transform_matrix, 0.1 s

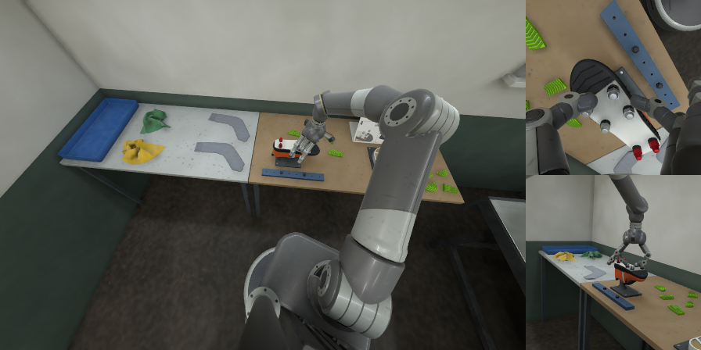R 652 240 180, 0 0 -100, -93 36 0, 46, tips 0 -34 161, 30 112 167, 0 35 166, -30 110 168. Camera 0 187 935, 44 23 -87, 45 -89 0
matrix: -0.360 -0.933 0.004 0.652 -0.933 0.360 0.000 0.240 -0.002 -0.004 -1.000 0.180; gripper: 0.046; thumb: 0.000 -0.034 0.161; index: 0.030 0.112 0.167; middle: 0.000 0.035 0.166; ring: -0.030 0.110 0.168

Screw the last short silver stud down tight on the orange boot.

matrix: -0.360 -0.933 0.004 0.651 -0.933 0.360 0.000 0.239 -0.001 -0.003 -1.000 0.180; gripper: 0.066; thumb: 0.000 -0.045 0.171; index: 0.030 0.123 0.159; middle: 0.000 0.043 0.173; ring: -0.030 0.121 0.160
